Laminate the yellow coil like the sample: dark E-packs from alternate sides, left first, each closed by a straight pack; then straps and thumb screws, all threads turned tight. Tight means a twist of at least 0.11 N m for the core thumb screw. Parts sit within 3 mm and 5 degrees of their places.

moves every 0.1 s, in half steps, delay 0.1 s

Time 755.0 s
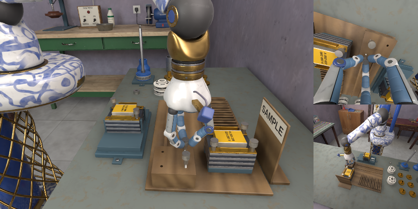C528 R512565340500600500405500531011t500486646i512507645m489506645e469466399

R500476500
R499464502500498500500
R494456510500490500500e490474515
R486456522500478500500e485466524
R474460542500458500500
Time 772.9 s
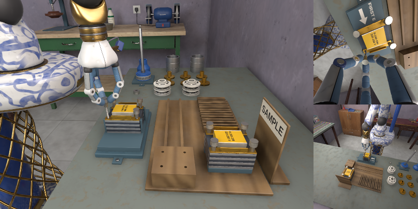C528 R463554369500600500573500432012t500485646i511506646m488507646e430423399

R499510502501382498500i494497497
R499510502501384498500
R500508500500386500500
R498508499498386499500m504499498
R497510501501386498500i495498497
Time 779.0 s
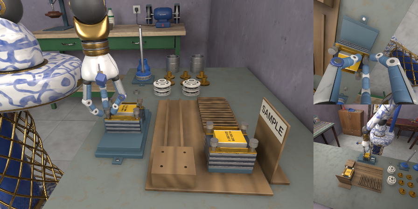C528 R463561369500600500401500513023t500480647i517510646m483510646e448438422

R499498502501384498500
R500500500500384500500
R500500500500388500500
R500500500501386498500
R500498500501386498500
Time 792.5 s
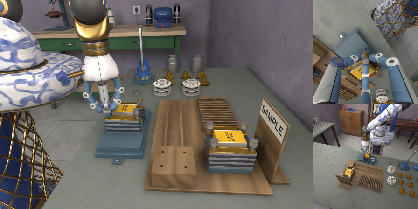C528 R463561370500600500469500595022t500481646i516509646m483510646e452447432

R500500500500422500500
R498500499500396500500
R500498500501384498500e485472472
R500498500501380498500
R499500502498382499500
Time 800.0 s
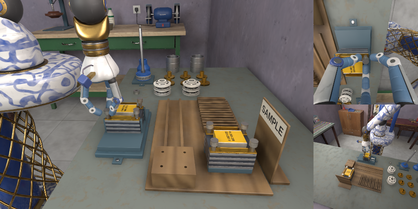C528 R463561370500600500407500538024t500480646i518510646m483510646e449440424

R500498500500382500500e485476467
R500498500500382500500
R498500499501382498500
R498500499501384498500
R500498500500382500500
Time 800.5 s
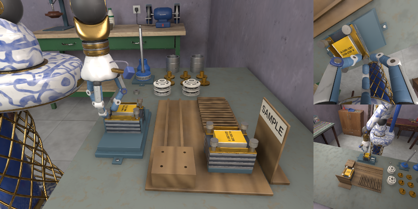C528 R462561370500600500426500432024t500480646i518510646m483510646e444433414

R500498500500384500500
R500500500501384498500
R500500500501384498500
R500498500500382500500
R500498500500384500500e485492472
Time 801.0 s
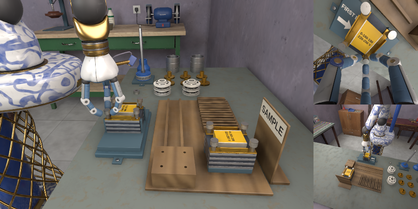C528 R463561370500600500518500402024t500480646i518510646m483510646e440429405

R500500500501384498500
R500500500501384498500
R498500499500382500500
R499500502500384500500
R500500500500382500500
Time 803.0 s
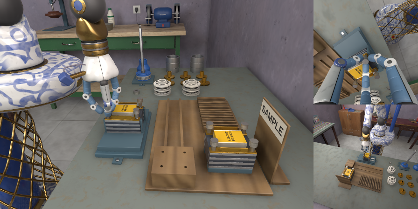C528 R462562370500600500479500598013t500485648i513507647m487508647e429426383

R499498502500616500500t500505497i495498497m507495496
R498498499500616500500t500507497i495498498m507495497
R498498499502618501500e515502533
R500498500502618501500
R500498500499614502500t500505498m507493496
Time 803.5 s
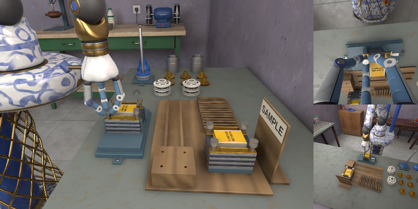C528 R462562370500600500572500569012t500487646i512507646m488508647e432426389

R500498500499616502500
R500500500500618500500
R500500500500616500500
R500498500500614500500
R500498500499616502500
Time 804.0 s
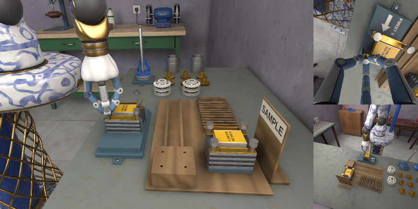C528 R463561370500600500594500466012t500486647i512507646m488508647e436427397

R498500499501616503500
R500500500500616500500
R499498502500616500500e518512539
R499498502500616500500
R500500500499618502500
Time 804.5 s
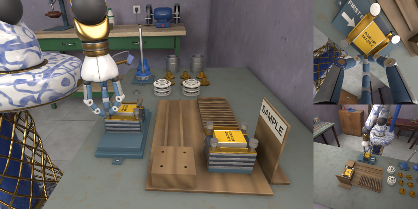C528 R463561370500600500500500400012t500486647i512507646m489508647e441430409

R500500500499618502500
R500500500500614500500
R500500500500616500500
R500498500500616500500e517526544
R500498500499618502500
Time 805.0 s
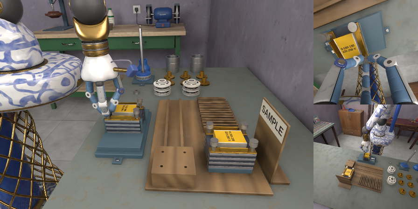C528 R463561370500600500410500457012t500486647i512507646m489508647e447436420

R500500500499616502500
R500500500500618500500
R500500500500620500500
R500500500502618501500e518534535
R500498500502612501500t500504498i496499499m505494497
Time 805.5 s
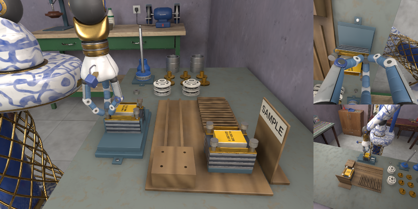C528 R463561370500600500415501553012t500486647i512507646m489508647e450442427

R500498500499590502500t500501499i499500499m502498499
R498500499499562502500t500499500i500501500m499500500
R500500500500532500500t500499500i501501500m499501500
R501500498500510500500t500498500i502501500m498501500
Rt500498500i502501500m497501500
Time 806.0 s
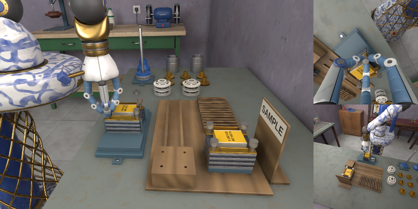C528 R463561370500600500472500596015t500485647i514508647m488509647e453448433

Rt500495500i504502500m495502500
Ri503502500
Rm497501500
Rm498500500
R500498500t500497500i503502500m496501500
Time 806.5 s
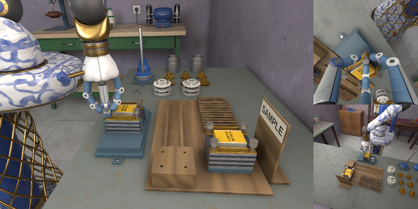C528 R463561370500600500472500596024t500480647i517510647m483510647e453448433

hold
hold
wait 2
R500498500
R500490500500496500500
R499480502500488500500
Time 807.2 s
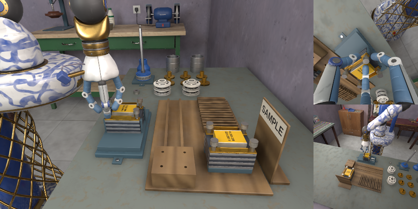C528 R463561370500600500472500596031t500477647i520511647m479511647e452447433

R501478503500462500500
R505480503500432500500
R508484505500410500500e480472487
R510486506501398498500e478470482
R510488506501394498500
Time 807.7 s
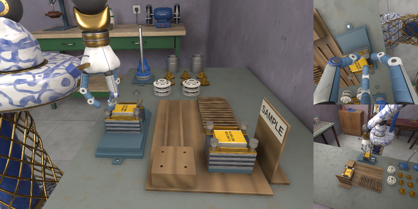C528 R464556370500600500431500572031t500477647i520511647m479511647e448441432

R508490505500392500500
R510494506500392500500
R511496509500392500500
R511498509501394498500
R513498510501392498500
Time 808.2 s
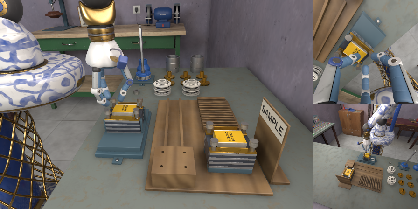C528 R467554372500600500402500478031t500477647i520511647m479511647e442433424

R514498508501394498500
R514500508501394498500
R512500507500392500500
R511498509500392500500
R513498510501394498500
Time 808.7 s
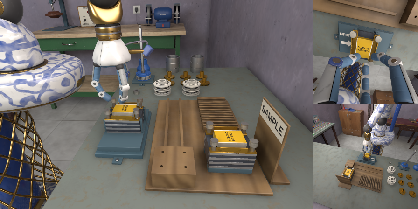C528 R470554375500600500470500405031t500477647i520511647m479511647e438428415

R513500510501392498500
R512500507501394498500e494494480
R512498507501392498500
R513498510500394500500
R514500508500392500500
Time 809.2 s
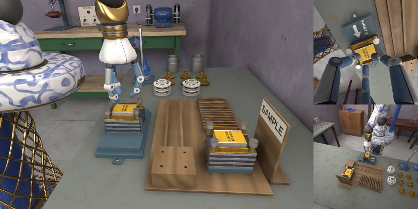C528 R474554377500600500566500425031t500477647i520511647m479511647e435426408

R514500508501392498500
R514500508501392498500
R511498509500394500500
R513498510500394500500
R514500508500392500500
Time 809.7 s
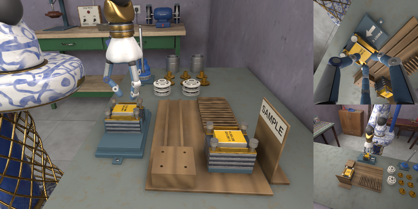C528 R478554380500600500596500528031t500477647i520511647m479511647e434425401

R512500507501392498500
R511500509501392498500
R511500509500392500500
R512502507500394500500
R512506507500394500500e504506482
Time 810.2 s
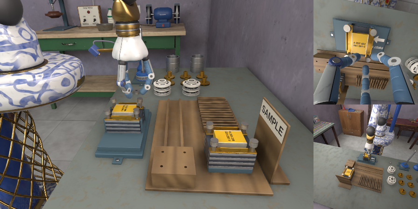C528 R481554382500600500535500594031t500477647i520511647m479511647e434426395

R510508506501394498500e507506481
R507508507501398498500
R505506503500420500500
R503506502500446500500
R502504504500474500500
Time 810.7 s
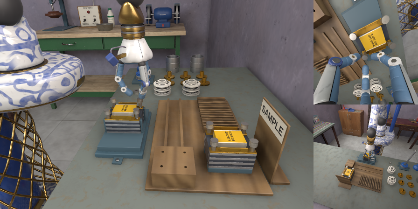C528 R483556384500600500441500581031t500477647i520511647m479511647e435428389

hold
hold
hold
hold
R501506498t500502499i498499499m503499499
R501512498501500498500t500505498i494497498m507496497
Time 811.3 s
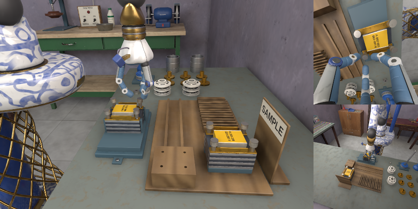C528 R484556384500600500436500577031t500477647i520511647m479511647e436428389

R503516499t500501500i499500500m502499499
R502516501t500503499i496498499m504498498
R500514500t500500501i500500501m500500501
R500510500t500504501i497498501m502499501
R500506500t500503501
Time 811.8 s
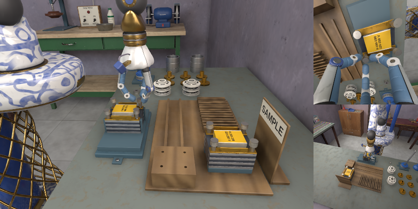C528 R484560384500600500436500577022t500480646i516510646m484509645e438430388

Rt500505500i496498500m503498500
Rt500505500i496497500m504498500
Rt500502499i498499499m501499499
R500500500500504500500t500504498i495497497m504498498
R500500500500522500500t500503498i496498497
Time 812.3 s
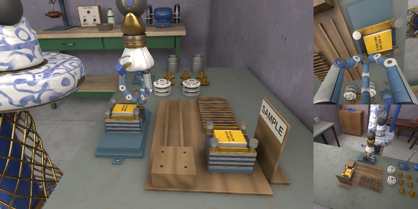C528 R484561384501600500436500577014t500485647i513508647m487507646e439430388

R500498500500546500500t500504499i495497498
R500498500502576501500m503498499
R500498500502602501500
R500500500499612502500m503497499
R500500500499612502500t500504498i494498497m504497498
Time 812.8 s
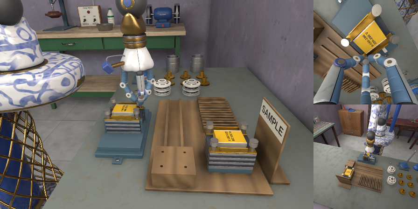C528 R484561384501600501497499600013t500486647i513507646m488508646e440430394

R500498500502612501500
R500500500502612501500e507502538
R500500500499612502500m503497498
R502498501499614502500
R502500501502614501500
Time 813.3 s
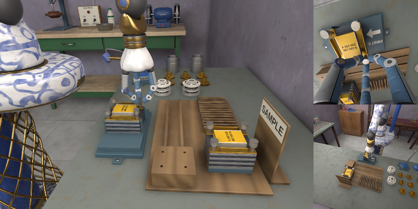C528 R484561384500600500587500550012t500486646i513507646m488507646e442431403

R500500500502612501500
R500498500499612502500
R500500500499614502500
R500500500500614500500
R502498501502612501500e509512543
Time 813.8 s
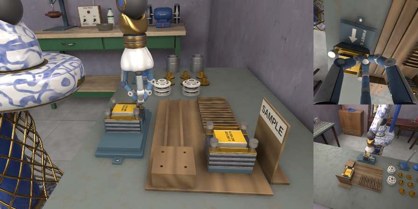C528 R484561384500600500585500447012t500486646i512507646m488507646e444433412

R502500501501614503500
R500500500499612502500
R500500500499612502500
R500500500500614500500
R500500500500614500500t500504498i496498499m504495498
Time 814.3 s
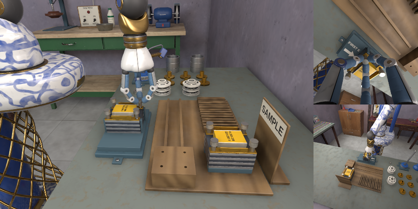C528 R484561384500600500493500400012t500486646i512507646m487508646e447437423

R500500500499614502500
R500500500501612503500e510528544
R500500500502612501500
R500500500500612500500
R500500500499614502500i495499498
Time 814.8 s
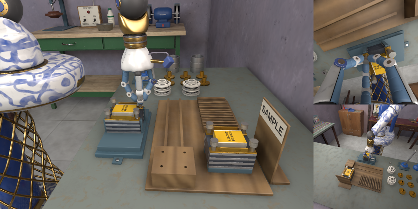C528 R484561384501600501409501459012t500487646i512507646m487508646e449444434

R502500501501612503500
R502500501501606503500t500503499i496499498m503496498e509532534
R500500500500588500500t500501500i498499500m501499500
R502500501500562500500t500499500i500499500m499500500
R500500500500532500500t500498500i501500500m499501500
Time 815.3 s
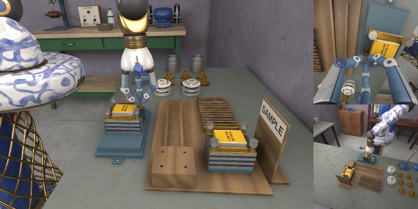C528 R484561384501600500411500545012t500487646i513507647m487508646e451450441

Rt500497500i501501499m498501500
R500500500t500497500i501502499m497501500
Rt500496500i502503499m497502500
Ri502503500m498501500
R500500500500496500500i502502500
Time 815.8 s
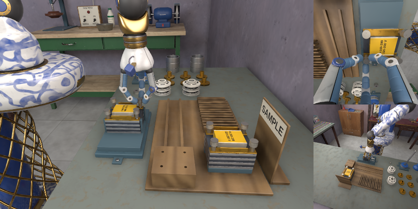C528 R484561384501600500418501557020t500482646i515509646m484509646e451451442

R498500499500478500500t500499500
R497502501500454500500t500499500m499500500
R497502501500426500500e496486483
R500500500500400500500
R500498500499390497500
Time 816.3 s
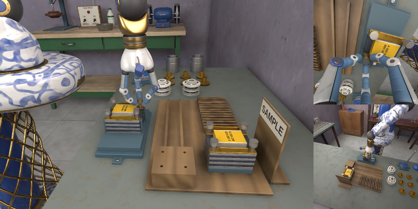C528 R484561384500600500401500516023t500480646i517510646m483510646e450447437

R500498500499390497500
R500500500500390500500
R500500500500388500500e494478468
R500498500501388498500
R500498500501388498500
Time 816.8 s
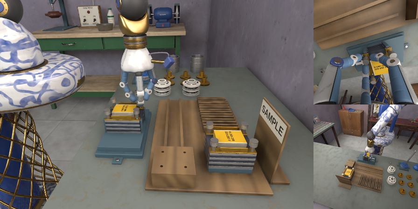C528 R484561384500600500430500429024t500480646i517510646m483510646e448441430

R500500500499390497500
R500500500499388497500
R500498500500390500500
R500498500500388500500e494486468
R500500500501388498500
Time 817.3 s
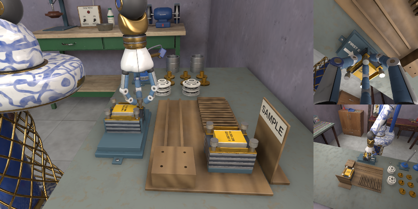C528 R484561384500600500528500404024t500480646i517510646m483510646e446435419

R498500499501390498500
R500498500500388500500
R500500500498388499500
R500500500499390497500
R498500499501390498500
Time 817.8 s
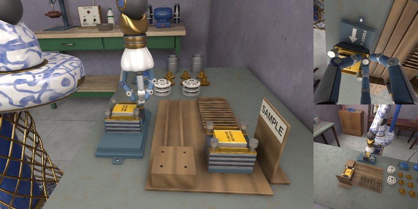C528 R484561384501600500599499489024t500480646i517510646m483510646e443432407

R500498500500390500500
R500498500500390500500e494496475
R500500500500390500500
R500500500498390499500
R500500500499390497500
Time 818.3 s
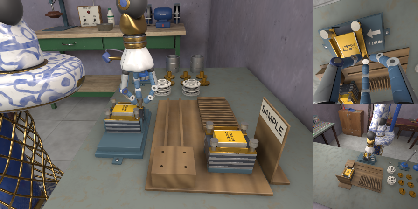C528 R484561384500600500566500575024t500480646i517510646m483510646e442431400

R500500500501388498500
R500500500500390500500
R500500500500390500500
R500498500500388500500
R498498499501396498500t500502500i498499500m502499500
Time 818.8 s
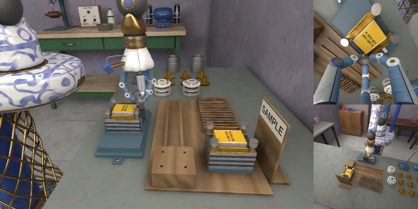C528 R484561384500600500456500590024t500480646i517510646m483510646e439431388

R500500500501414498500t500504500i496498500m504498500
R500500500498444499500e498502492
R500500500498490499500t500504500i496497500m504498500
R500500500500538500500t500500501i500499500m501500500
R500500500502578501500t500503499i496497498m505497498
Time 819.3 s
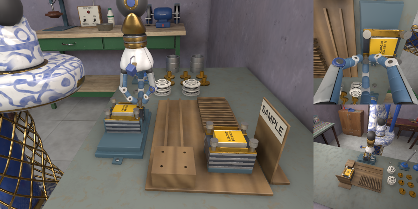C528 R484561384501600500418501557016t500484646i514508646m486508647e438431386

R500500500502606501500i495497497m505497497
R499500502500618500500t500504498i494497497m506496497
R500500500499616502500
R500498500501616503500m504497498e510500541
R500498500502616501500i495499498
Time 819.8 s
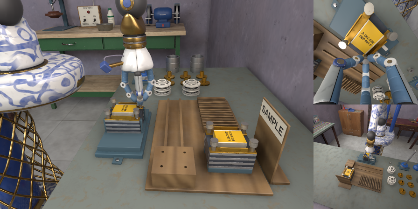C528 R484561384500600500510500600012t500486646i513506646m488507646e441430395

R500498500500616500500
R500500500499618502500
R500500500501616503500
R500498500502616501500
R500498500500616500500
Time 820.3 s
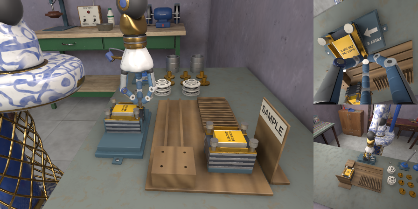C528 R484561384500600501594499534012t500486646i513506646m488507646e443431404

R499500502499616502500e510508544
R499500502501618503500
R500500500502616501500
R500498500500614500500
R500500500499616502500
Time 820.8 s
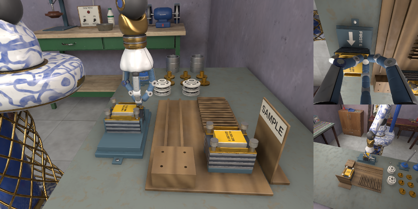C528 R484561384501600501572500431012t500486646i512506646m488507646e445434415

R500500500501618503500e511520547
R500498500502616501500
R500500500499618502500
R500500500499616502500i495499499m504495498
R500500500499616502500
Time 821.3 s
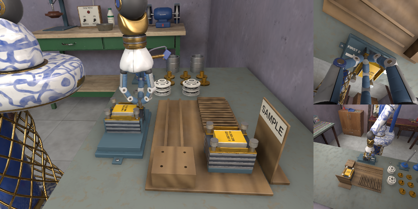C528 R484561384500600501480501402012t500486646i512506646m488507646e447438424

R500500500500618500500e509528543
R500500500500618500500
R500500500501618503500
R500500500501618503500
R500500500499618502500
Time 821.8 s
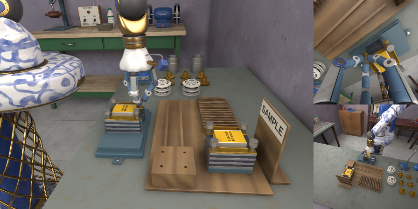C528 R484561384500600501401500487012t500486646i512507646m487507647e450447437

R500500500500616500500m506496497e507534538
R500500500500612500500t500502499i497499498m504497497
R500500500501590503500t500501499i499500499m501499499
R500500500502562501500t500499500i500501500m499500500
R500500500500532500500t500499500i501501500m498501500
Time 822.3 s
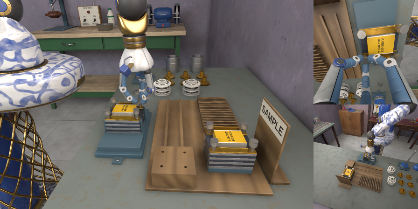C528 R484561384500600500429500570013t500485646i513507646m488507646e451453443

R500500500t500498500i501501500m498501500
Rt500497500i502502500m497501500
Rt500497500i503502500m497501500
R500500500500496500500t500498500
R500498500500478500500t500499500i503502500m498501500
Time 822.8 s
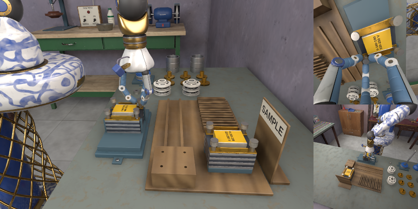C528 R484561384501600500439500580020t500482646i515509646m484509646e451454444

R500498500500454500500t500499500
R500500500500422500500t500499501m499501500
R500500500499396497500t500499501e495476478
R500498500499386497500
R500500500500382500500
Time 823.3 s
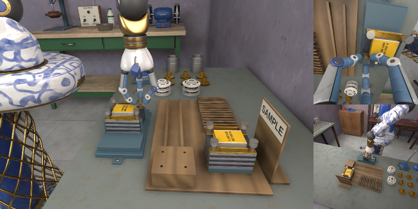C528 R484561384501600500406500535024t500480647i518510646m483510646e451450440

R500500500500382500500
R500498500499384497500
R500498500499382497500e490472463
R498500499501382498500
R500500500500382500500
